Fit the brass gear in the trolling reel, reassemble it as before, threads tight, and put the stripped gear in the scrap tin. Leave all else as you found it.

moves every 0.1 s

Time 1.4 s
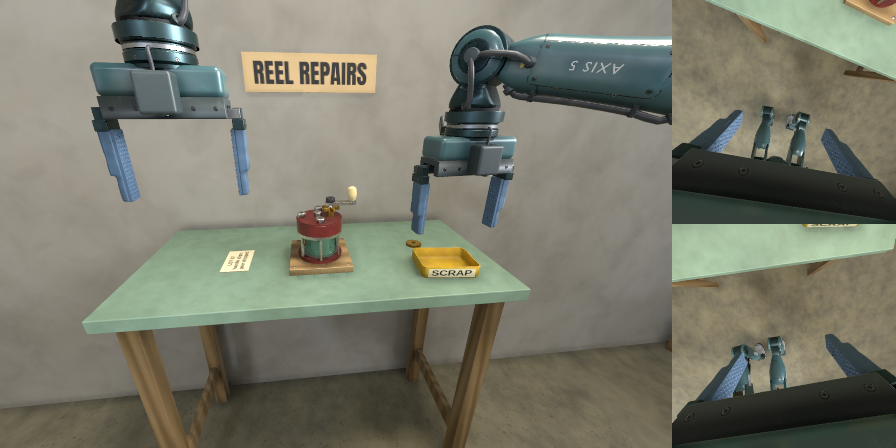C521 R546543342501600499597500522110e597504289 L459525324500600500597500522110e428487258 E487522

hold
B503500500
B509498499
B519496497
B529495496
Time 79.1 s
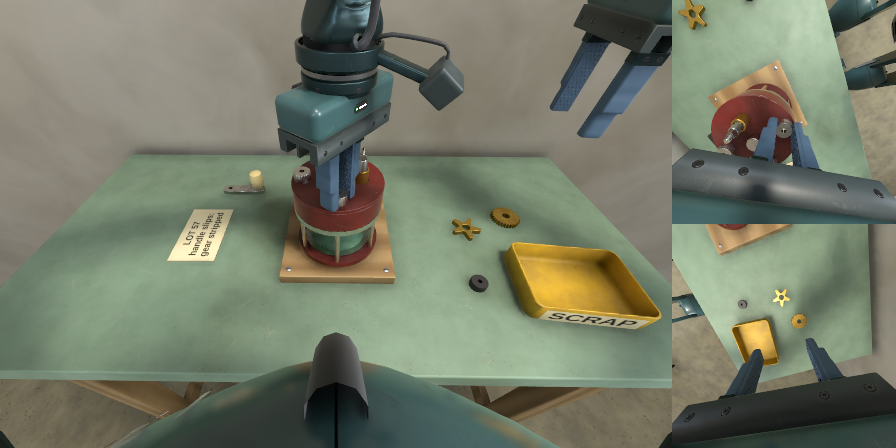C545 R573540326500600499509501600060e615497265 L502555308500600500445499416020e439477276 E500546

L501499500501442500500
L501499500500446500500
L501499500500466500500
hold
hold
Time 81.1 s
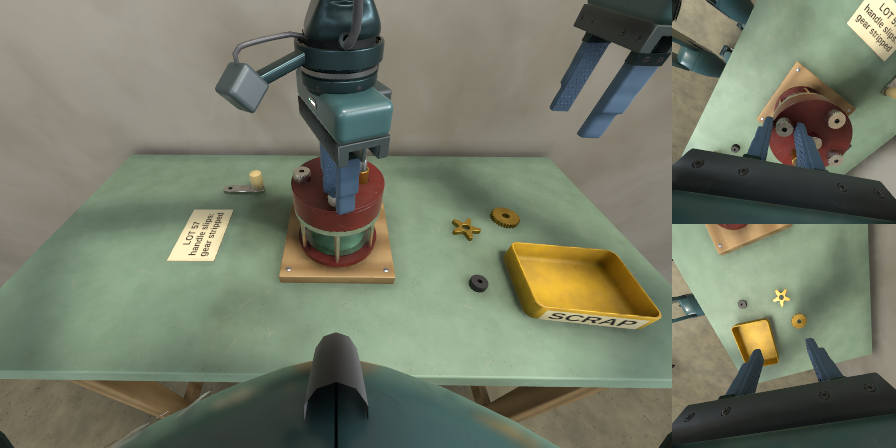C545 R573540326500600499509501600060e615497265 L502555308500600500473500596030e429496293 E500546

L500500500500558500500
L500500500500554500500e499514508
L500500500500534500500
hold
hold
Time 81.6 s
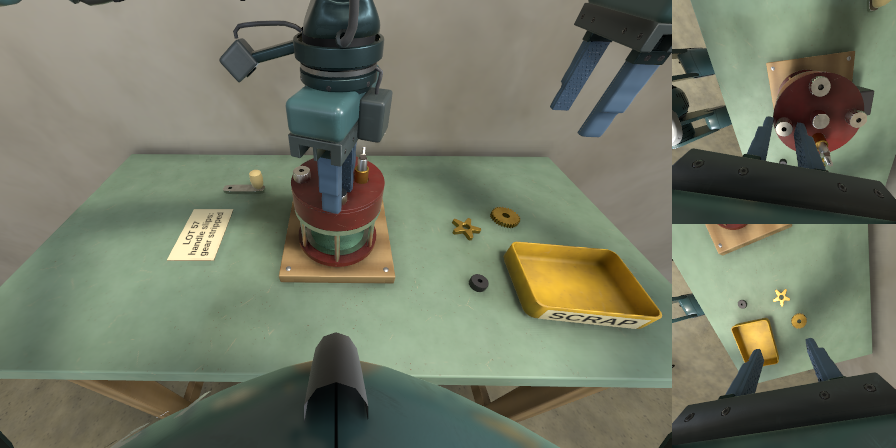C545 R573539326500600499509501600060e615497265 L502555308500600500536500593030e428501296 E500546

hold
L500500500500477500470
L500500500500454500500
L500500499500447500500
L499500500500446500500e503482489
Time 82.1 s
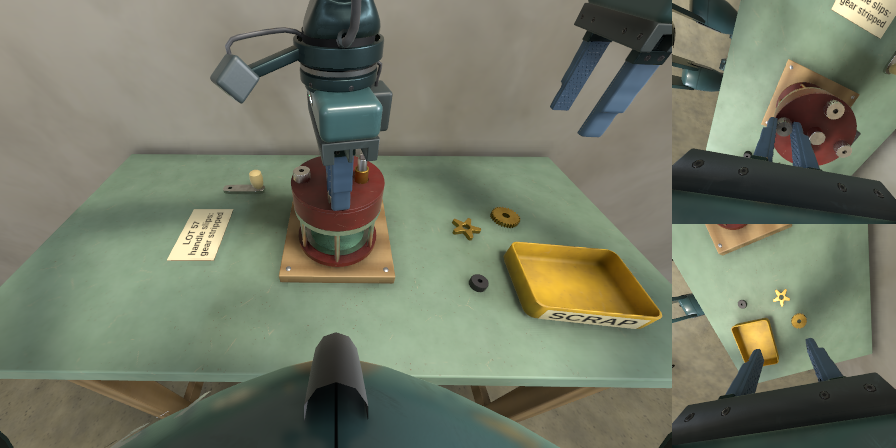C545 R573539326500600499509501600060e615497265 L502555308500600500472500596021e428498294 E500546

L499500499500445500500
L499500499500446500500
L499500499500446500500
L500500499500446500500e507482486
L500500499500446500500
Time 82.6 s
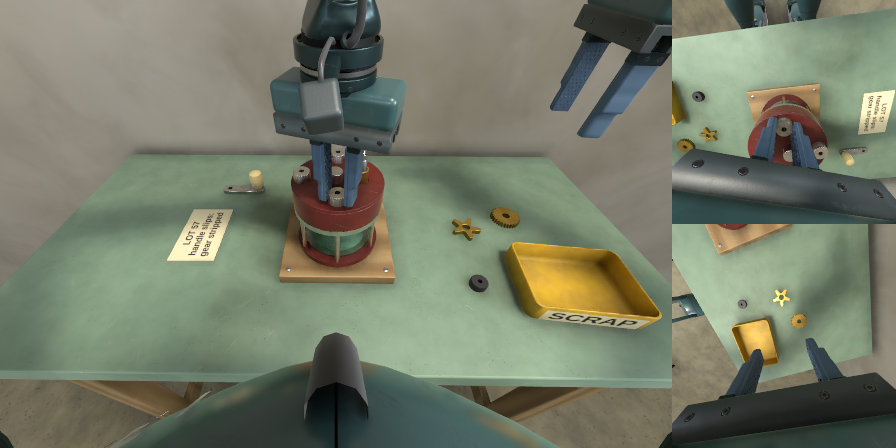C545 R573540326500600499509501600060e615497265 L502555308500600500406500535020e431488287 E500546

L500500499499445500500
L500500499499445500500
L500499499500446500500e511482482
L500499499500446500500
L500499499500446500500
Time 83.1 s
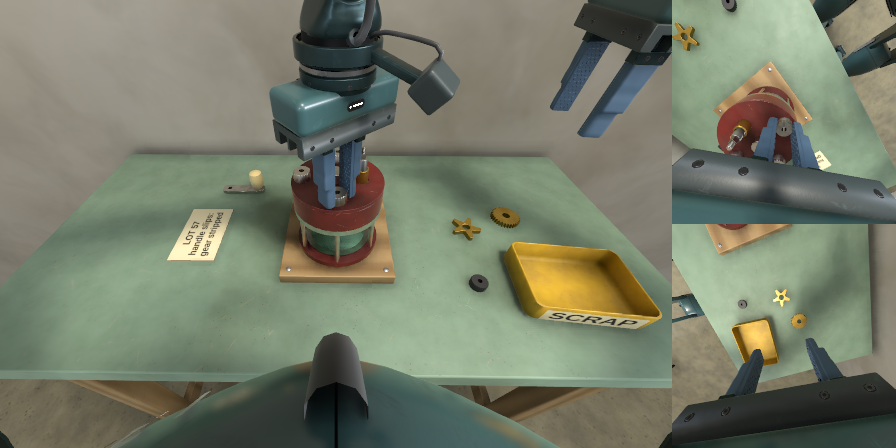C545 R573539326500600499509501600060e615497265 L502555308500600500430500429020e436479279 E500546

L500498499500446500500
L501498499500446500500
L501497499500446500500
L500497500500450500500
L500499500500469500500
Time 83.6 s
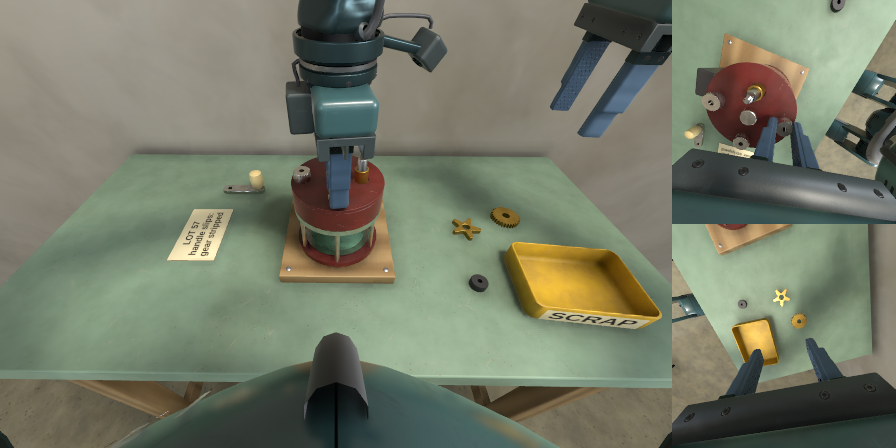C545 R573539326500600499509501600060e614497265 L502554308499600500518500402020e444472269 E500546

hold
L500500500
L500500500500500500500
hold
R498498500500500500470 L500498500
R487488501 L500492500
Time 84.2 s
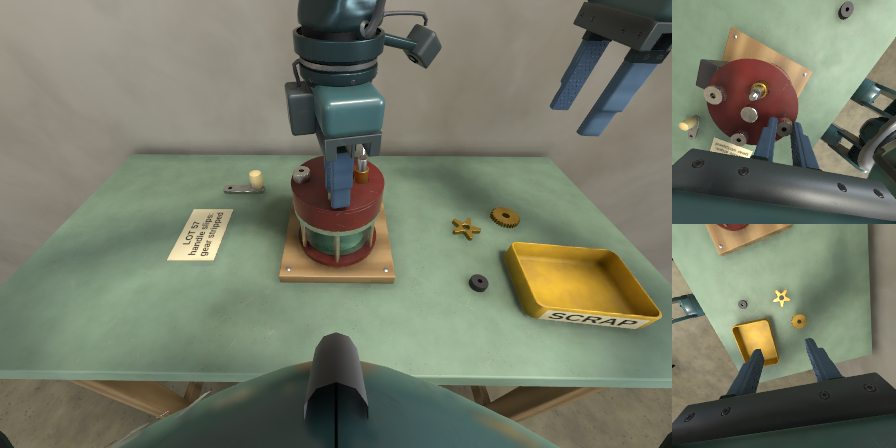C545 R572539326500600499509501600058e614497265 L502554308499600500522500402020e445471268 E500546

R472479502 L498486500500502500500
R454479504 L485481498500512500500
R439485505 L469480496500523500500e457503500
R432493506 L454485494500535500500e435516509
R431499506 L444493494499544500500e424529513
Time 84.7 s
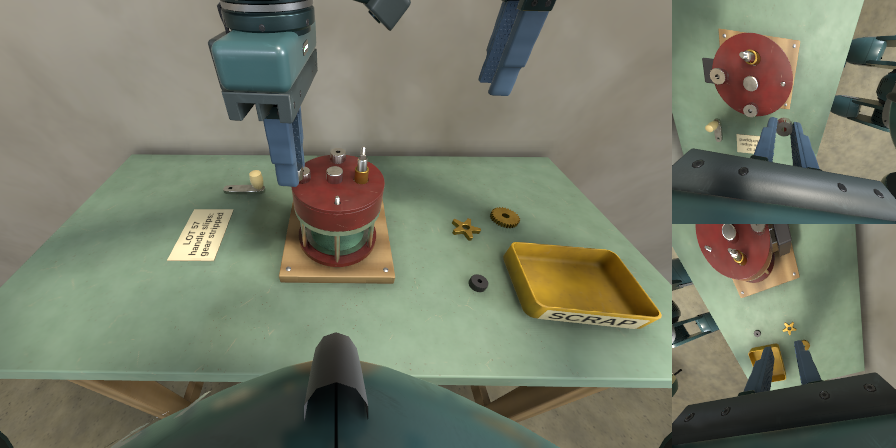C545 R542531329501600499510501600030e597487275 L487544306500600500480500402020e427473268 E500546

R432505506 L440501494500548500500e427536507
R433510506 L439507494500549501500
R435517506 L441512493500549501500
R440524506 L442517493500549501500
R455532504 L444523494500549501500
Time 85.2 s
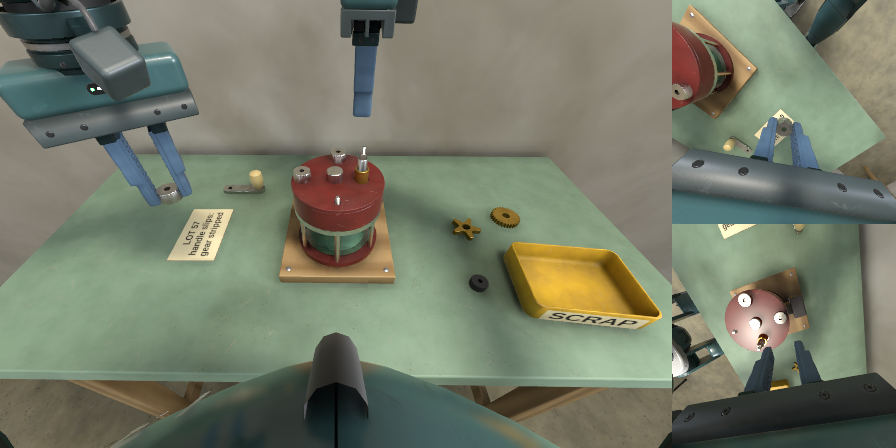C545 R507540331501600499509501600030e570486287 L454550303501600501409501457020e392495265 E500546

R472534502501500500500 L448529494500549501500e459543479
R489526502 L453536494500549501500e466543478
R498514501 L459542495500548501500e472544479
L467549496500549501500e479542482
R501501500 L476552497500548501500e486534486
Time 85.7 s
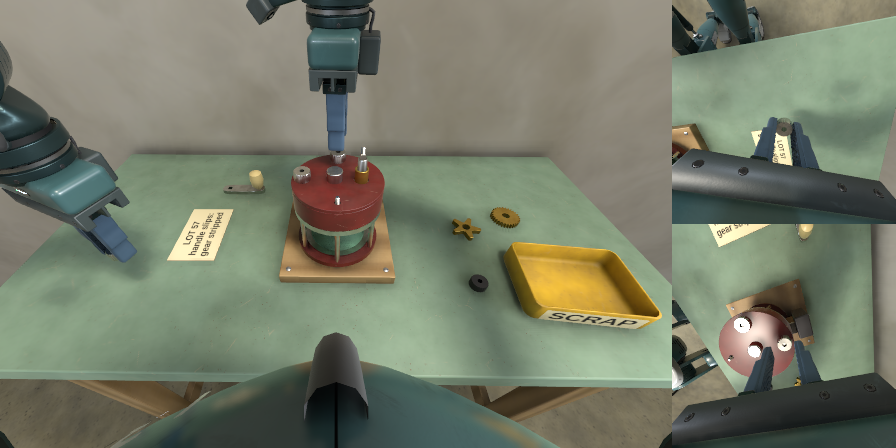C545 R502549332501600500510500600030e564489290 L432573300500600500412500547020e373519254 E500546

L486545498500540501500e492521491
L494535499500529500500e496513496
L499523500500516500500e498509500
L500514500e499506501
L500509500e499506501
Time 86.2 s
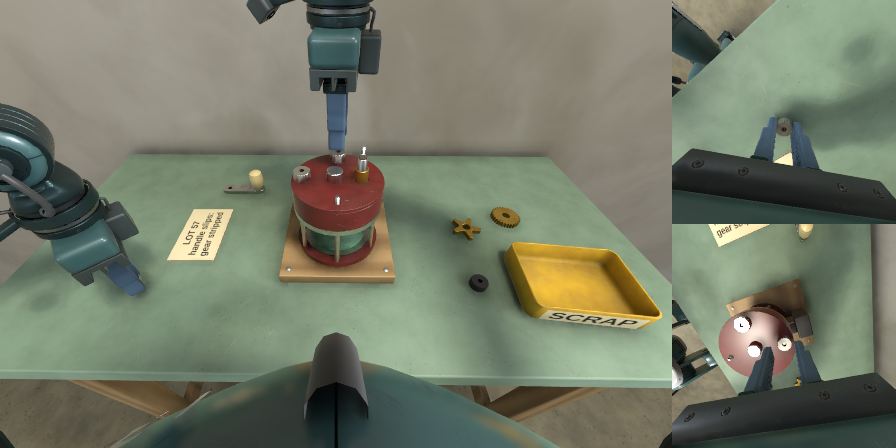C545 R502549332501600500510500600030e565489290 L429588299500600500434500576020e371527252 E500546

L500507500e499507501
L500504500e500504501
hold
hold
hold
R500509501
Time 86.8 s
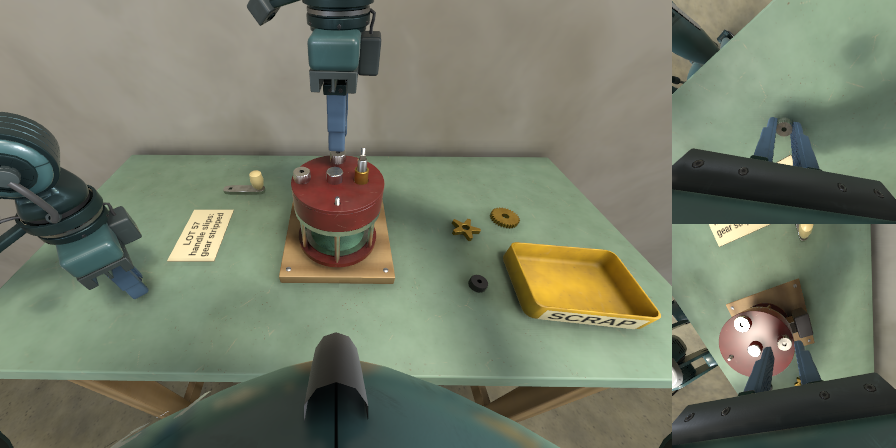C545 R502550332501600500510500600030e565489290 L429590299500600500434500575020e371529252 E500546

R500517501
R500517501
R500511500
R500505500
hold
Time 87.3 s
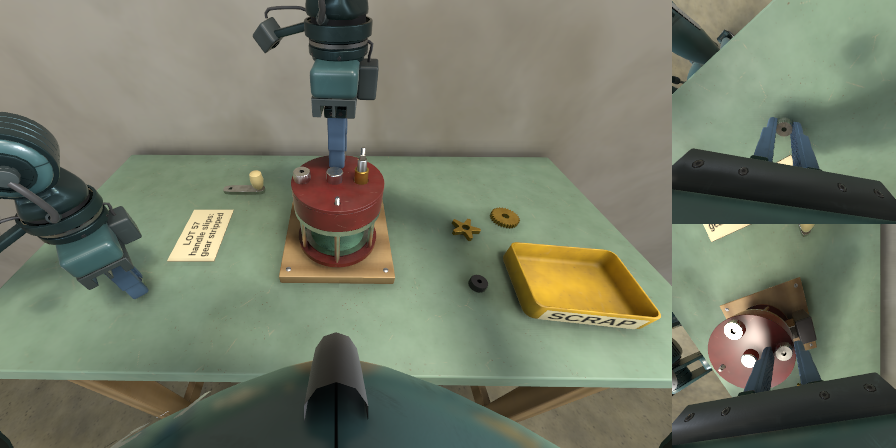C545 R502556332501600500509500600030e565491292 L429589299500600500434500575020e371529252 E500546

hold
L500500500
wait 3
R499500500500476500470 L500501500500500500510
R499500500499451500500
R500501501499443500500
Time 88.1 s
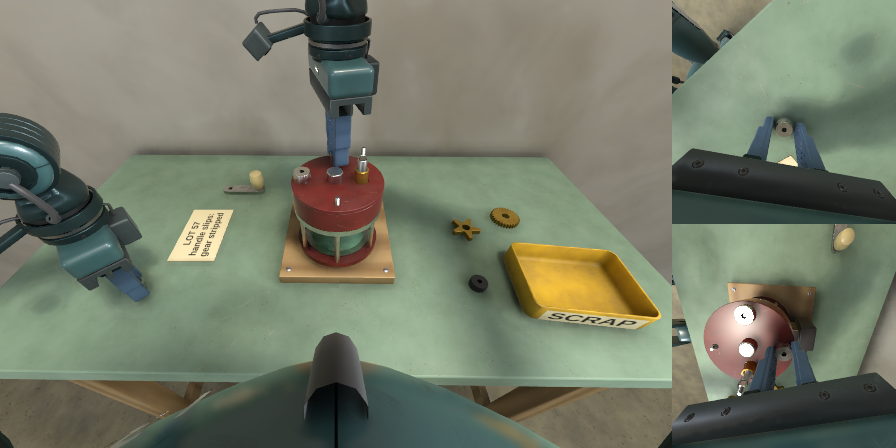C545 R502556332501600499463501593021e566494294 L429590299500600500434500575030e371529252 E500546

R500500501500443500500 L500499501
R500500501500442500500 L500490501
R500500501500442500500 L500479500500502500500
R500500501500442500500 L500473500500512500500
R500500501500442500500e503510505 L500472500500525500500
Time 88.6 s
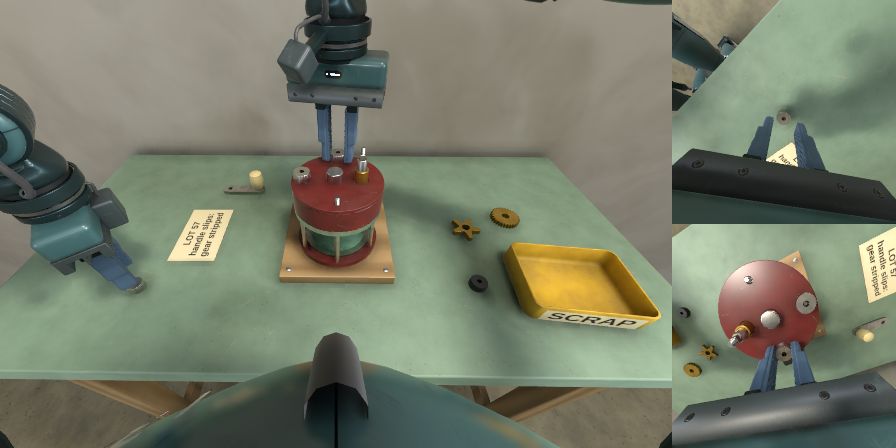C545 R502556332501600499400501509020e569501298 L429580300500600500445500583030e371528252 E500546

R500500501500442500500 L500471501500538500500
R500500501500442500500 L500470501500548500500
R499500501500442500500 L501470501499552501500e502489503
R499500501500442500500 L501470502499552501500e503487504
R499500501500442500500 L500470503500552500500e504489504
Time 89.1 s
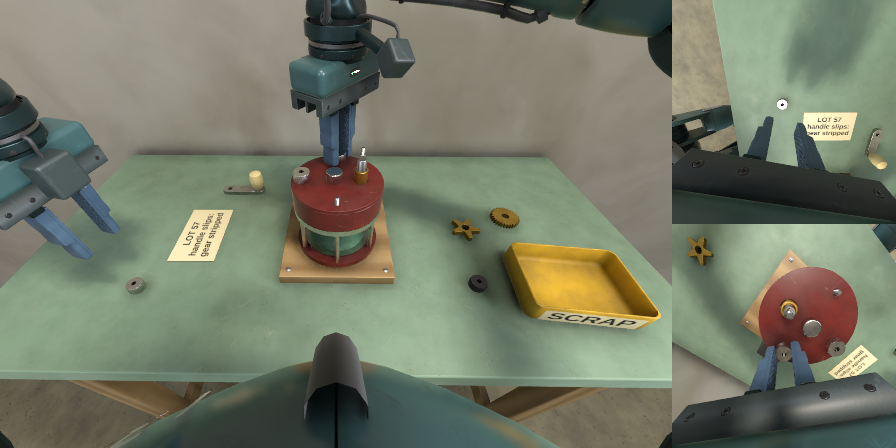C545 R502556332501600500447500415020e570507301 L429564300500600500532500595030e372523253 E500546

R499500501499442500500 L500470503500553500500e504491505
R499500501499442500500 L501470504500553500500e505489506
R499500501500442501500 L501470505500553500500
R499500501500441501500 L501470507500553501500
R499500500500441500500 L501472508500553501500
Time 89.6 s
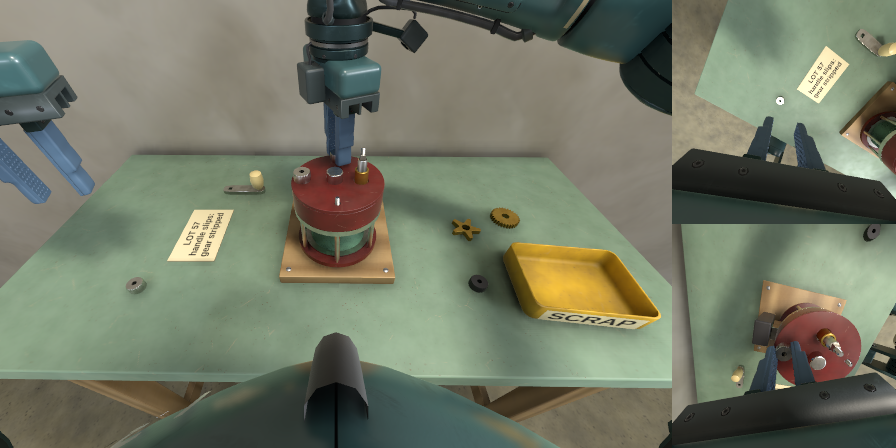C545 R502556332501600500552499415020e570513304 L430547303500600501597500523030e375517257 E500546

R499500500500442500500 L502477509499552500500e507490510
R499500500499442500500 L501482509499551500500e507491509
R499500500499442500500 L501488509500543501500
R499500500500442500500e498504502 L501494508501532500500
R499500500500442500500 L501498505500517500500
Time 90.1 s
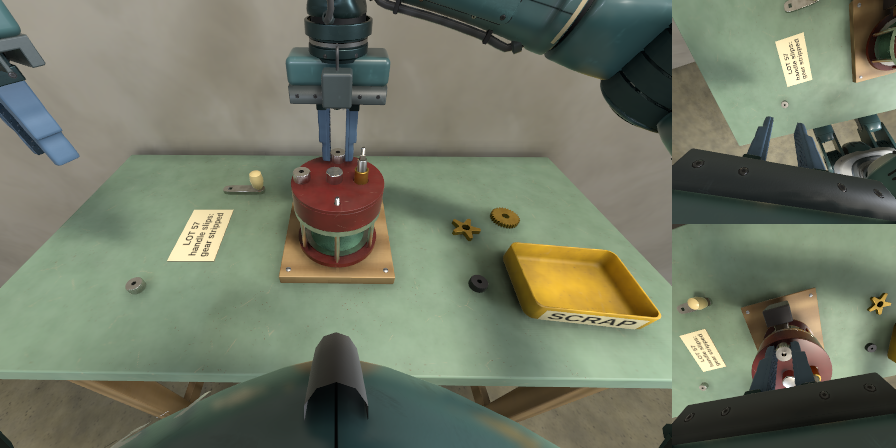C545 R502556332501600500600500508020e570517305 L430539308500600500586500449030e378514262 E500546

R499500500500442500500e500496499 L500500501500505500500
R499500500500442500500
R500500500500445500500 L500500500500500500500
R500500500500466500500
R500500500500488499500
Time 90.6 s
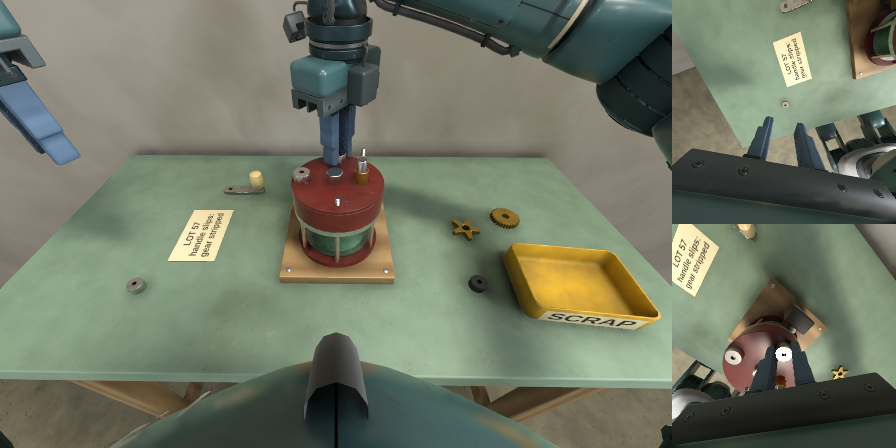C545 R502556332500600500560500580020e570518305 L430539308500600500585500447030e378514262 E500546

hold
hold
R500501500500525500510e500494498
R500501500500550500500
R500500500500558500500
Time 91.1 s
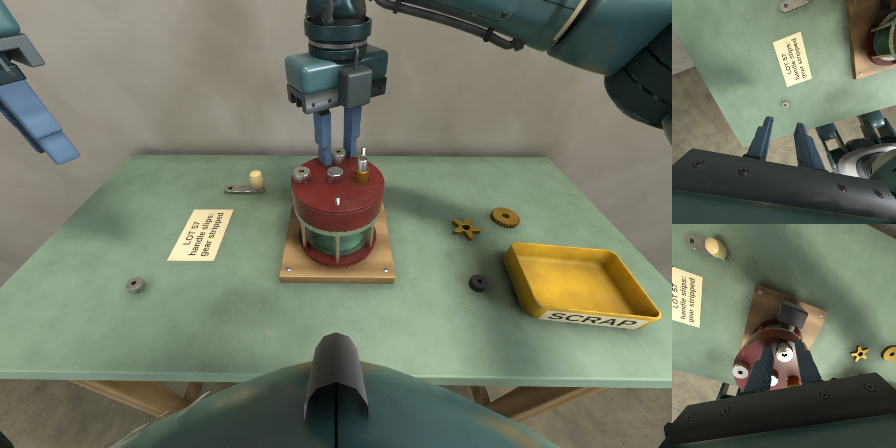C545 R502556332501600499584500554030e570516305 L430539308500600500585500447030e379514262 E500546

R500499500500558500500
R500500500500559500500
R500500500500558500500e501490496
R500500500500558500500
R501500500500559500500
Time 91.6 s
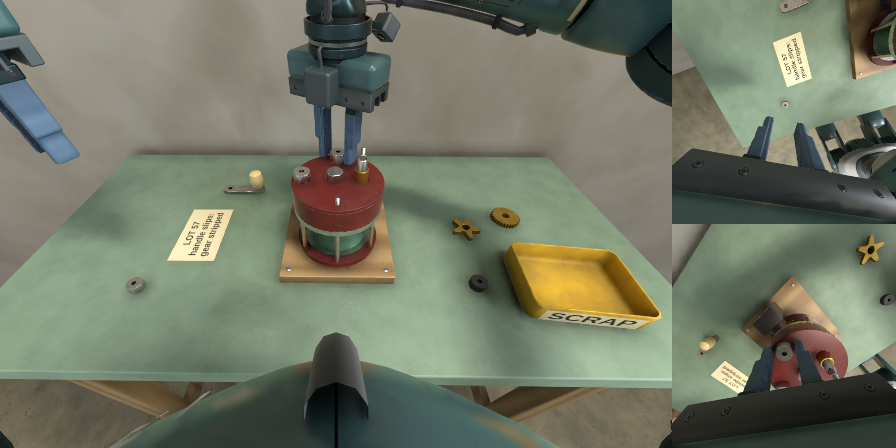C545 R502556332501600499579499439030e570511303 L430539308500600500585500447030e379514262 E500546

R500500500501559500500
R500500500501559500500
R499500500500558500500e499488495
R500500500500558500500
R500500500500558500500
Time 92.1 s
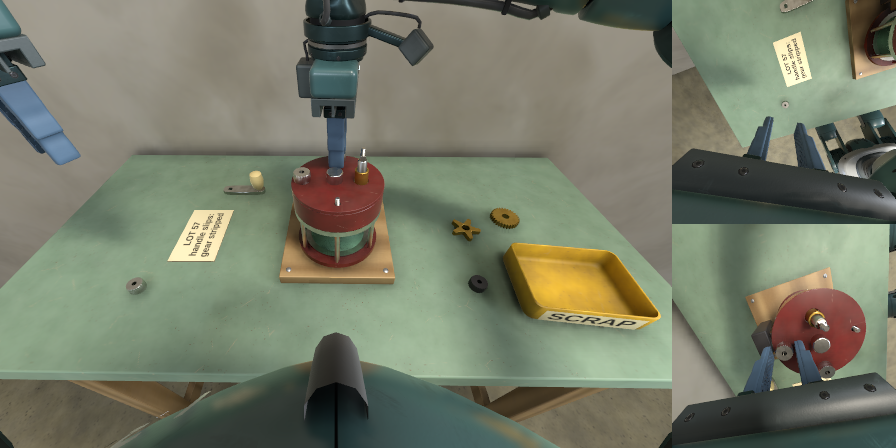C545 R502556332501600499480500402030e570506301 L430539308500600500585500447030e378514262 E500546

R500500500500558500500
R500500500501559500500e498487493
R500500500501559500500
R500500500500558501500
R500500500500558501500
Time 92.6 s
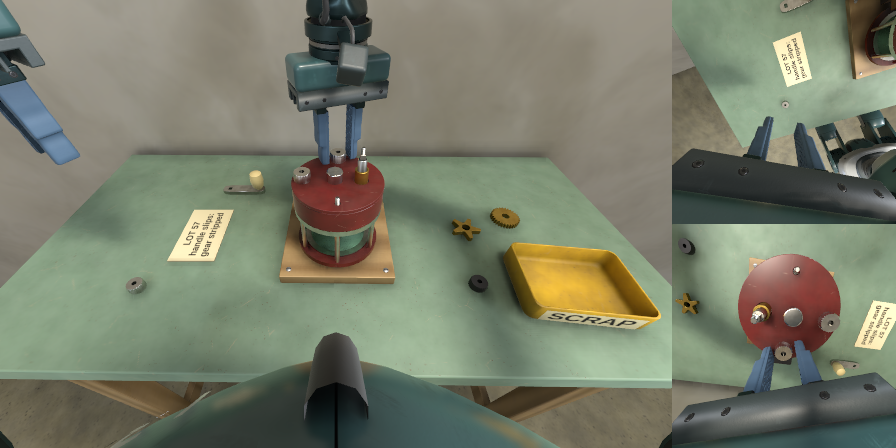C545 R502556332500600499403500474030e569500297 L430539308500600500585500447030e378514262 E500546

R500500500500558500500e495486491
R500500500500558500500
R500499500500559500500
R500500500500559500500 L500500500
R500500500500558500500
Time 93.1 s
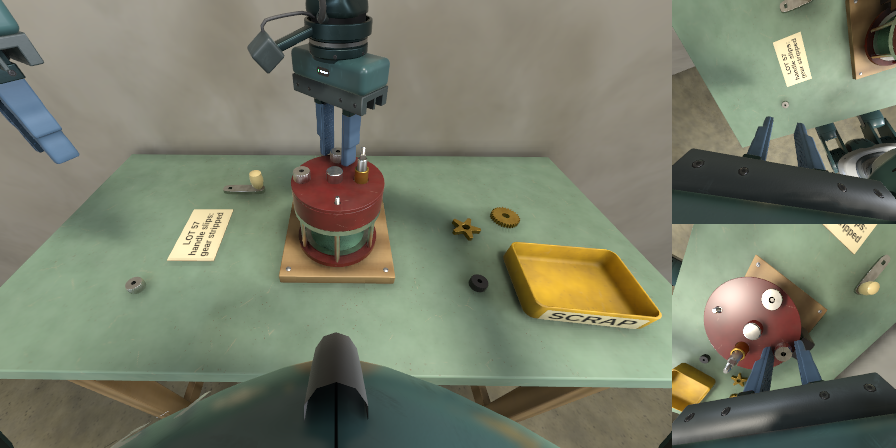C545 R502556332501600500434501575030e566492293 L430539308500600500585500447030e379514262 E500546

R500500500500558500500e490485489
R500500500500559500500
R500500500500554500500
R500500500500533500500
R500500500500512500500
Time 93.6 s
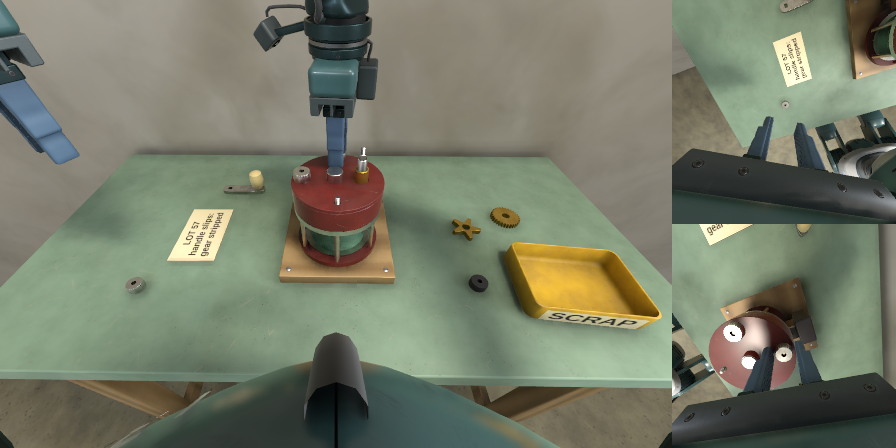C545 R502556332501600499514500599030e561486288 L430539308500600500585500447030e378514262 E500546

hold
hold
R500499500500475500470
R500500500500450500500
R501501500500442500500
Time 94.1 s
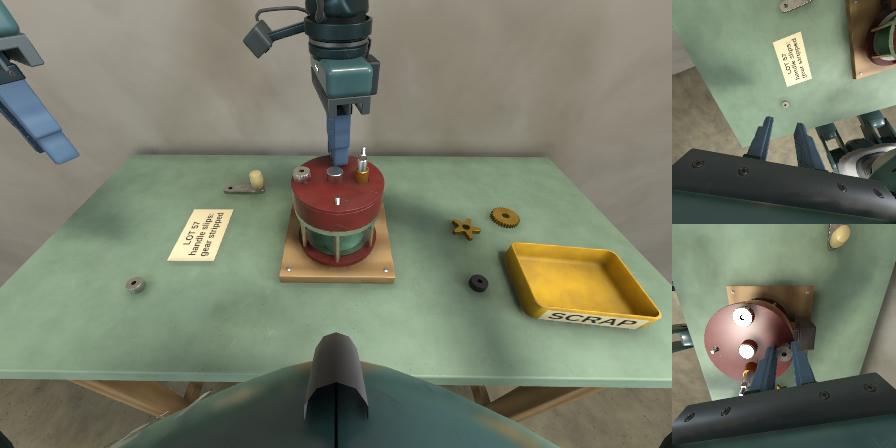C545 R502556332500600499467501594021e563488290 L430539308500600500585500447030e378514262 E500546

R501500500500442500500
R501500500500442499500
R501500500500441500500e506512509
R500500501500441500500
R500500501500442500500
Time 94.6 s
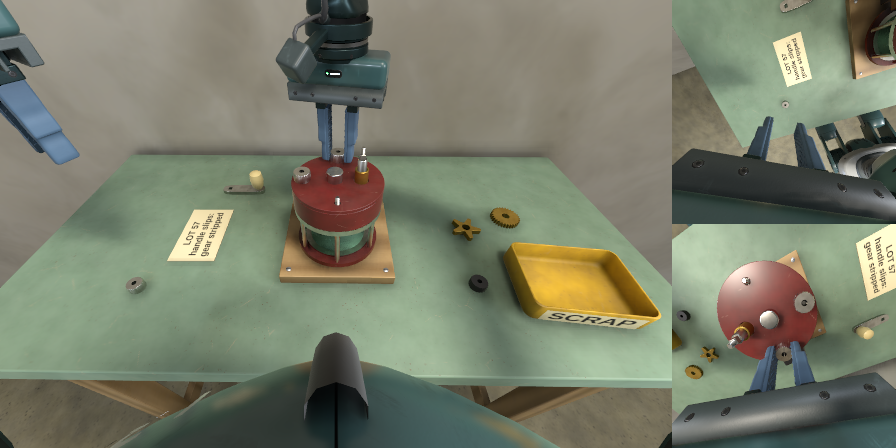C545 R502556332501600500401501512020e568496295 L430539308500600500585500447030e378514262 E500546

R500500501500442500500
R500500501500442500500
R500500501500442500500e502510506
R500500501500441500500
R500500501500442500500
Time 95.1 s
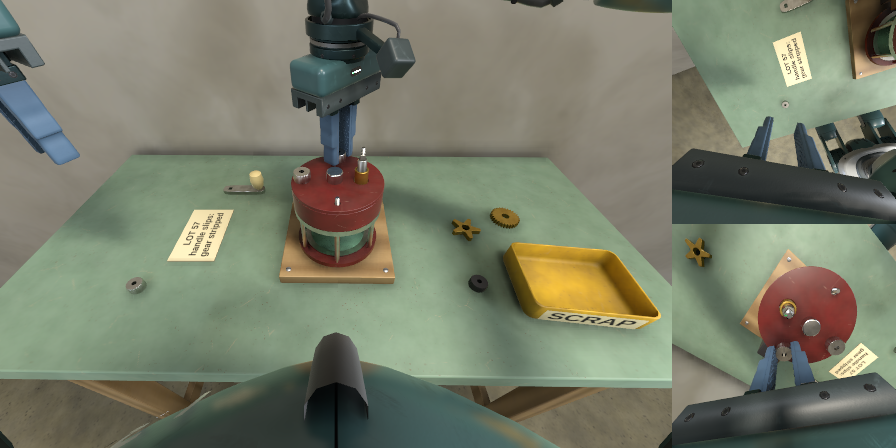C545 R502556332500600500445500416020e570503299 L430539308500600500585500447030e378514262 E500546

R500500500500442500500
R500500500500442500500
R499500500500442500500
R499500500500441500500e499507503
R499500500500441500500
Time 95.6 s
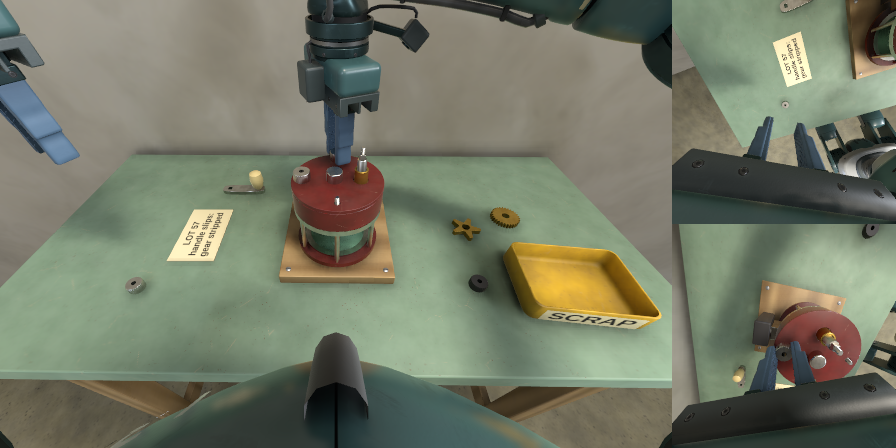C545 R502556332500600500550499414020e571508302 L430539308500600500585500447030e378514262 E500546

R500500500500442500500
R500500500500442500500
R500500500500441500500
R500500500500442500500
R500500500500442500500e500505502
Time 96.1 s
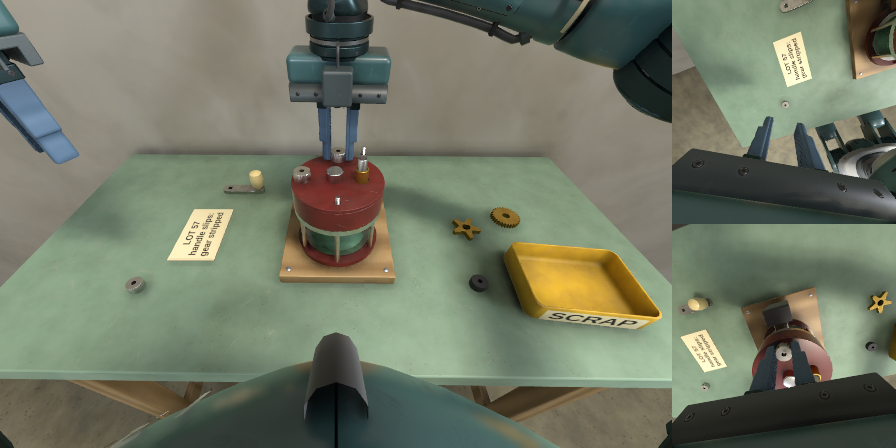C545 R502556332500600499600500506020e571514304 L430539308500600500585500447030e379514262 E500546

R500500500500441500500
R500500500500441500500
R500499500500446500500
R500500500500467500500
R500500500500488500500
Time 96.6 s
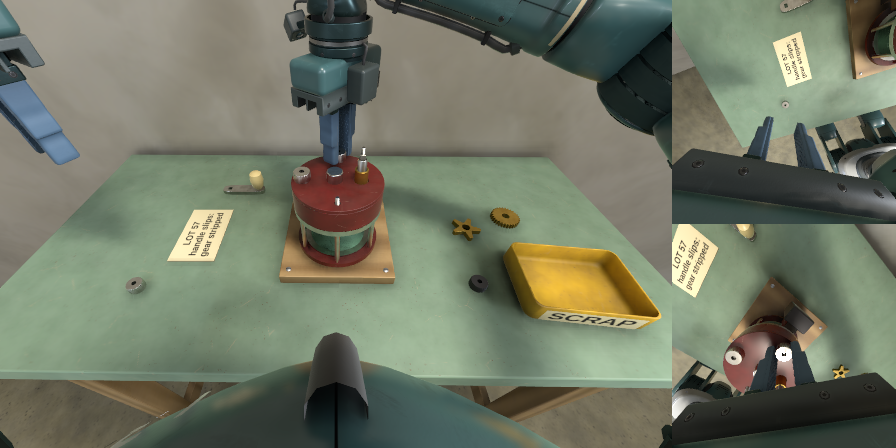C545 R502556332500600499561500579020e570517305 L430539308500600500585500447030e378514262 E500546

hold
hold
R500500500500525500510
R500500500500550500500
R501500500500558500500e501490497
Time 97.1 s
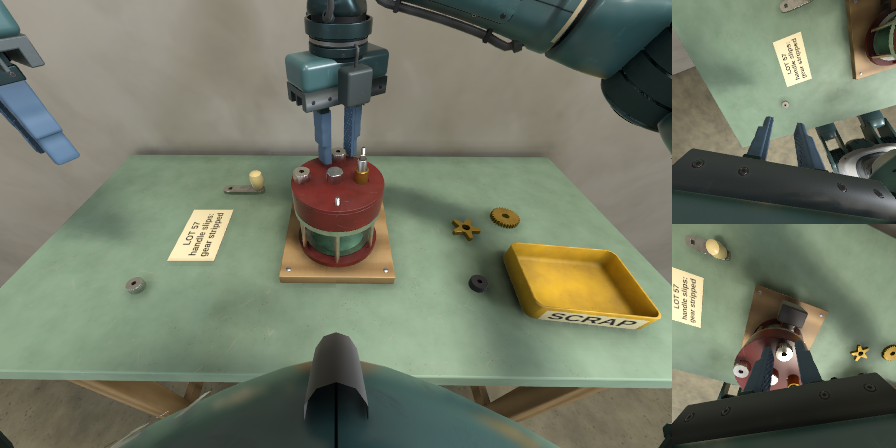C545 R502556332500600499590500543030e570517305 L430539308500600500585500447030e378514262 E500546

R501500500500559500500
R500499500500558500500
R499500500500558500500
R499500500500559500500
R500500499500558500500e500489496
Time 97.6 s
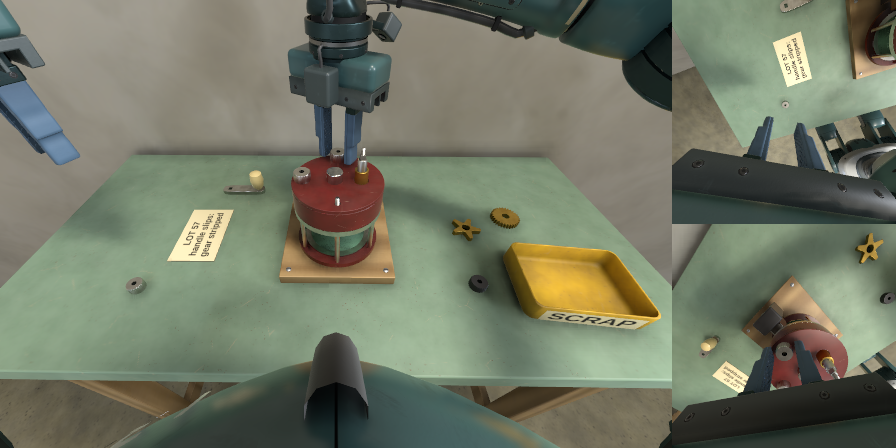C545 R502556332501600499579499438030e570512303 L430539308500600500585500447030e378514262 E500546

R500500500500558500500
R501500500500559500500
R500500500500558500500
R500500500500558500500
R500500500500559500500e498487494
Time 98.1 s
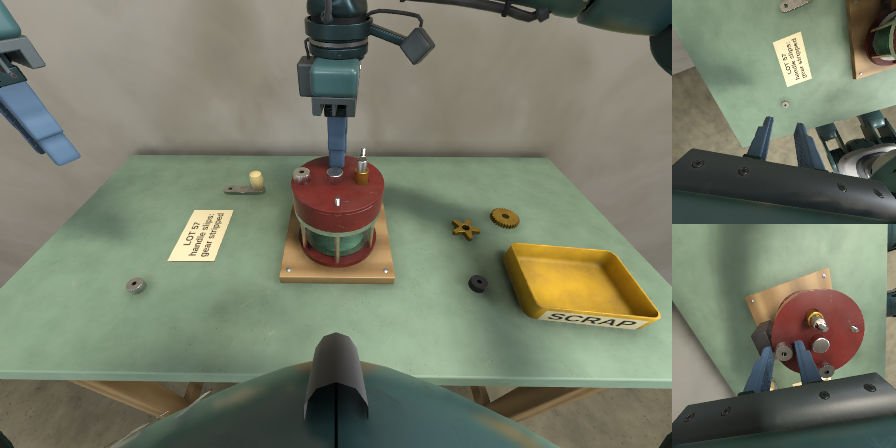C545 R502556332501600499480499402030e570507301 L430539308500600500585500447030e378514262 E500546

R500500500501559500500
R500499500501558500500
R500500500500558500500
R500500500500559500500
R500500500500558500500e496486492
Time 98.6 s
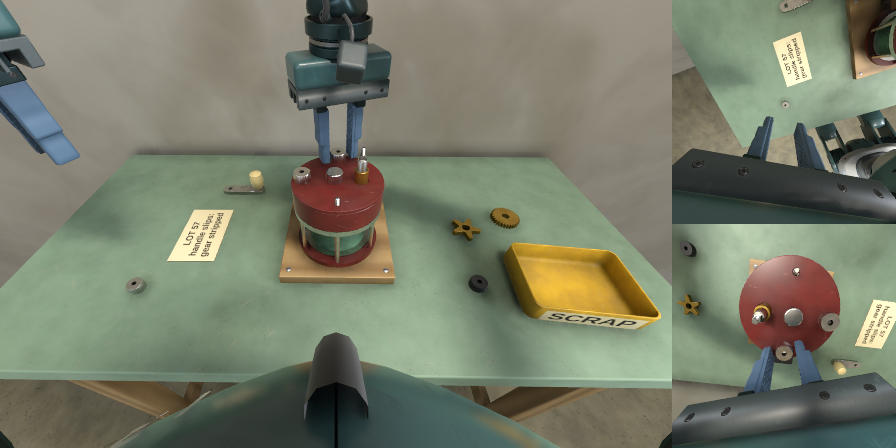C545 R502556332501600499403501475030e569500298 L430539308500600500585500447030e378514262 E500546

R500500500500558500500
R500500500500559500500
R500500500500558500500
R500500500500558500500
R500500500500558500500e492485489
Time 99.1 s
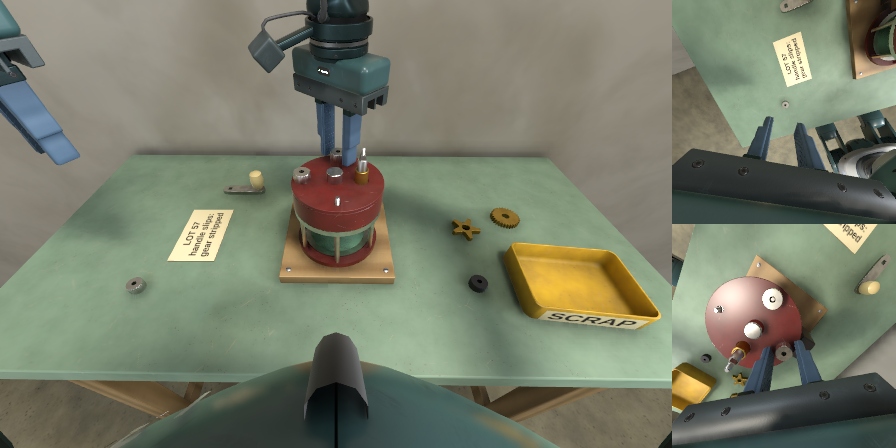C545 R502556332501600499435501576030e566493293 L430539308500600500585500447030e378514262 E500546

R500500500500559500500
R500499500500559500500
R500500500500554500500
R500500500500533500500
R500500500500512500500
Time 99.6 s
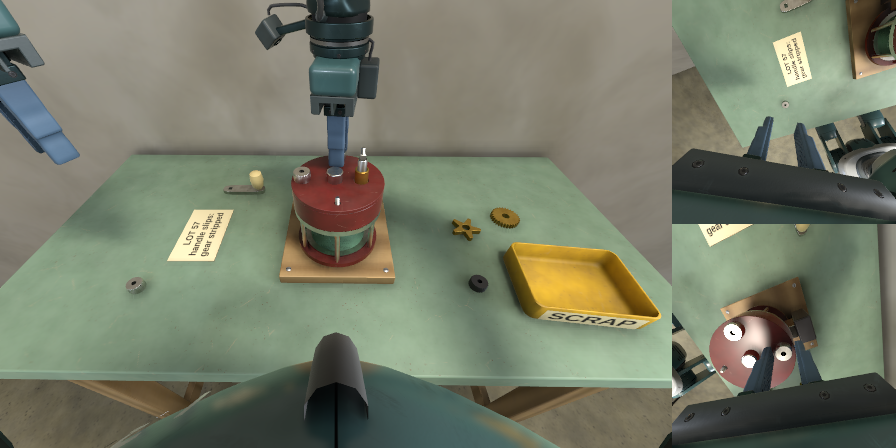C545 R503556332500600499514501599030e562486288 L430539308500600500585500447030e378514262 E500546

hold
hold
R500500500500474500470
R500500500500450500500
R500500500500442500500
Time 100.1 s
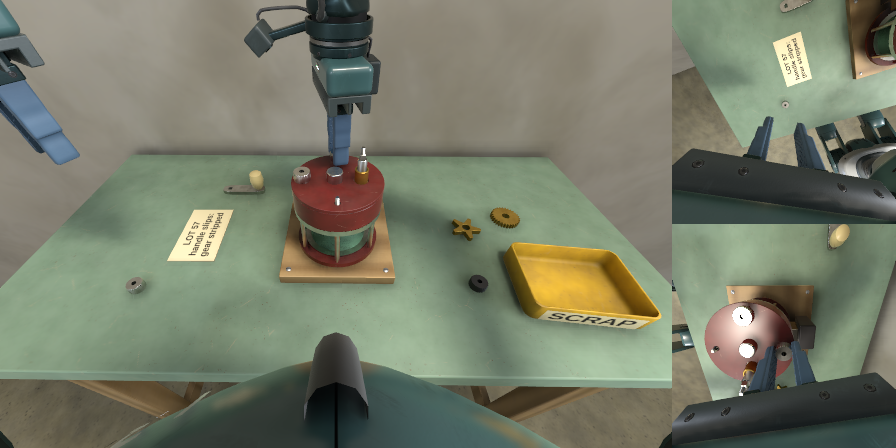C545 R502556332500600499468501595021e564489290 L430539308500600500585500447030e378514262 E500546

R500500500500442500500
R499500500500441500500
R499500500500442500500e505511507
R499500500500442500500
R500500500500441500500
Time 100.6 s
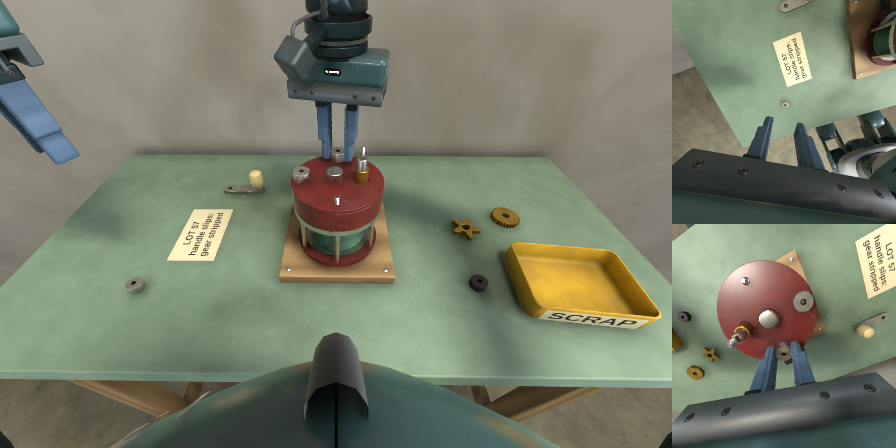C545 R502556332501600499401501513020e567496295 L430539308500600500585500447030e378514262 E500546

R500500500500441500500
R500500500500442500500
R500500500500442500500
R500500500500442500500e502509505
R500500500499442500500
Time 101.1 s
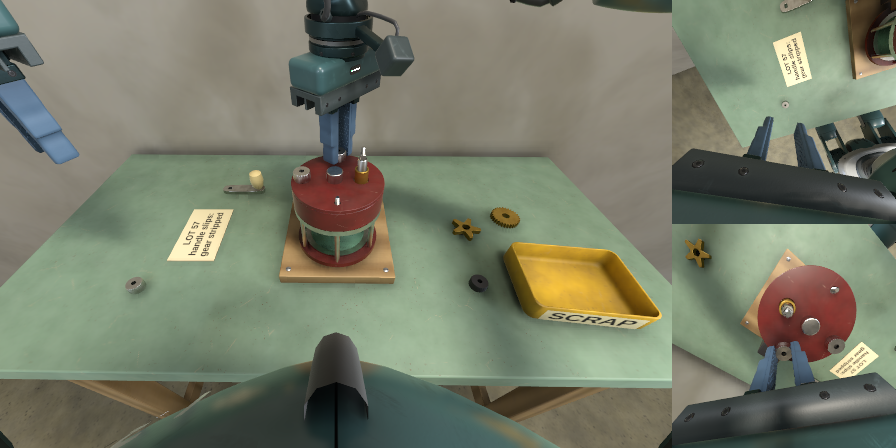C545 R502556332501600500444500417020e570503299 L430539308500600500585500447030e378514262 E500546

R500500500499441500500
R500500500500441500500
R500500500500442500500
R500500500500442500500
R500500500500441500500e500506503
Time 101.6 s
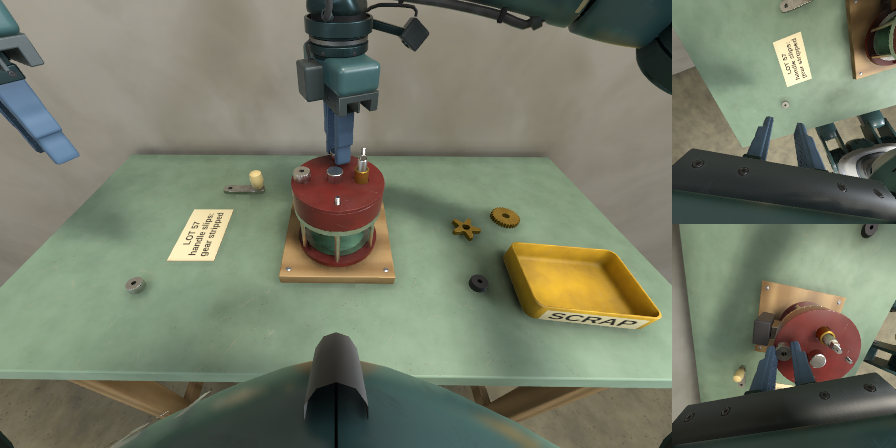C545 R502555332501600500540499408020e570509302 L430539308500600500585500447030e378514262 E500546

R500500500500441500500
R500500500500442500500
R500500500500442500500
R499500500500441500500
R499500500500441500500
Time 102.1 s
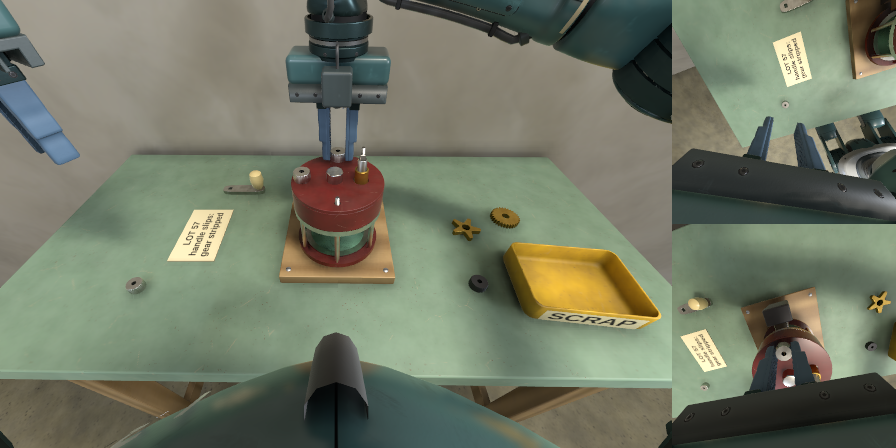C545 R502556332500600500600500507020e570514304 L430539308500600500585500447030e378514262 E500546

R499500500500442500500
R499500500500442499500e497504502
R499500500500445500500
R499500500500466500500
R499500500500488500500
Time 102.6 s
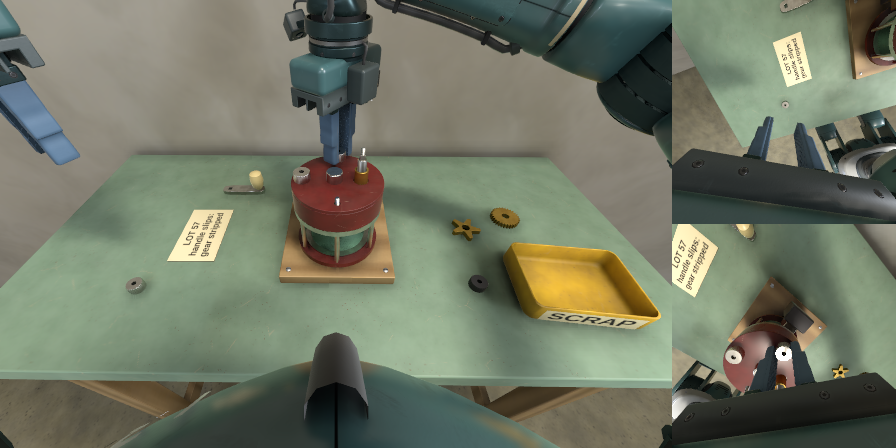C545 R502556332501600500561500580020e570517305 L430539308500600500585500447030e378514262 E500546

hold
hold
R499500500500525500510
R499500500500550500500
R499500500500559500500
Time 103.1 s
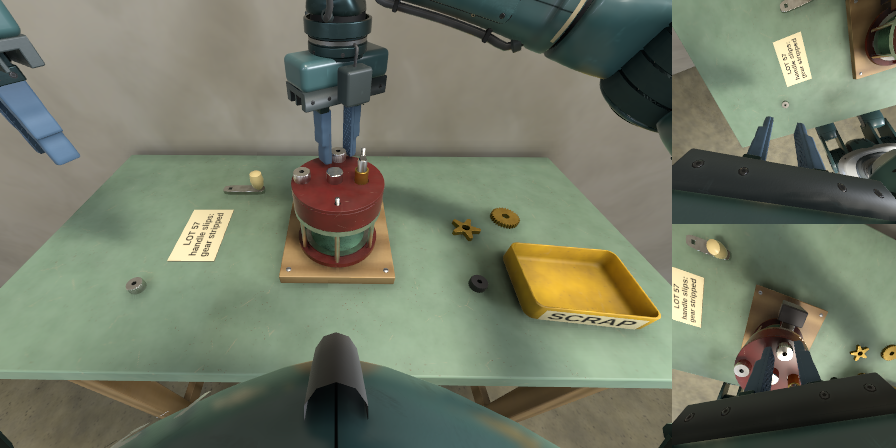C545 R502556332501600500590500543030e570517305 L430539308500600500585500447030e378514262 E500546

R500500500500559500500e502490496
R501500500500558500500
R501500500500558500500
R500500500500559500500
R500500500500559500500
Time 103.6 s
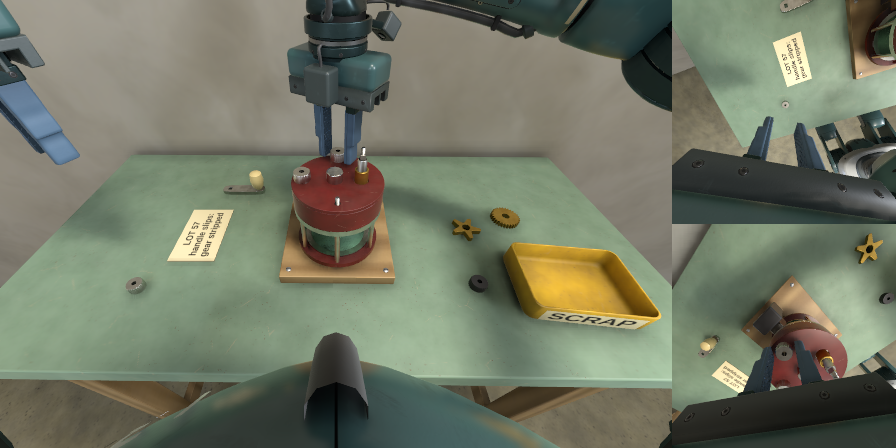C545 R502556332501600499578499438030e570512303 L430539308500600500585500447030e378514262 E500546

R500500500500558500500e500490496
R500500500501558500500
R500500500501558500500
R500500500500558500500
R500500500500559500500e498488494
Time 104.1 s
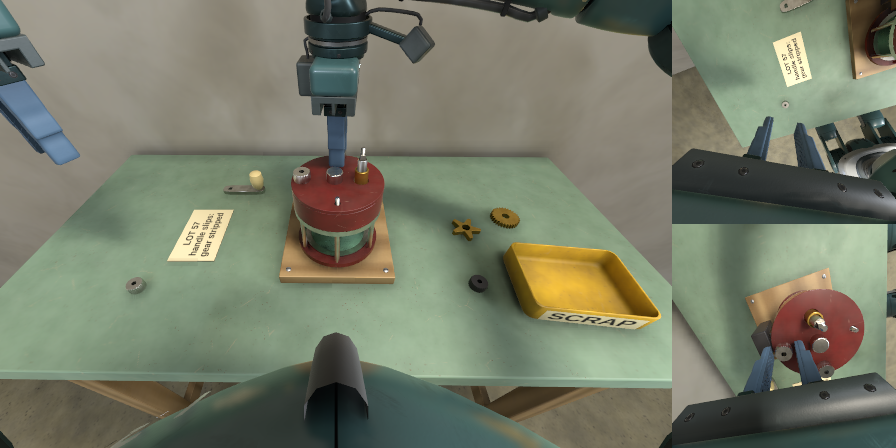C545 R502556332501600499480499402030e570507301 L430539308500600500585500447030e378514262 E500546

R499500500500559500500
R500500500500558500500
R500500500501558500500
R500500500501559500500e498486493
R500500500500555500500
